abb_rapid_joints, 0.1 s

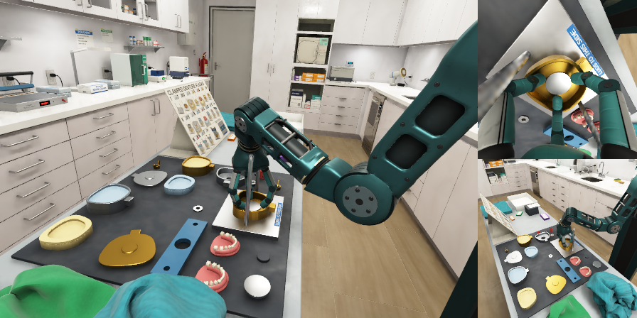R joints 34 14 102 -26 -93 -143, 378 -254 927, -10 8 -99, -19 98 10, 46, tips 0 -31 152, 29 17 152, -24 14 152. Torso joints 767. Base. Camera 362 345 1287, 8 -92 -38, -99 -11 5
MoveAbsJ [33.6,14.3,101.6,-26.4,-92.7,-143.2], vmax, fine, tool0;
g_MoveTo 45.6;
Set_thumb [0.0,-31.4,151.6];
Set_index [29.3,16.9,151.8];
Set_middle [-24.4,14.1,151.6];
Set_torso [767.2];
Set_base [0.0,0.0,0.0];

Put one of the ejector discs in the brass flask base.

MoveAbsJ [33.3,14.5,101.8,-26.7,-93.2,-143.2], vmax, fine, tool0;
g_MoveTo 49.2;
Set_thumb [0.0,-31.6,151.7];
Set_index [30.1,17.5,152.0];
Set_middle [-28.3,16.0,152.5];
Set_base [0.1,0.0,0.0];
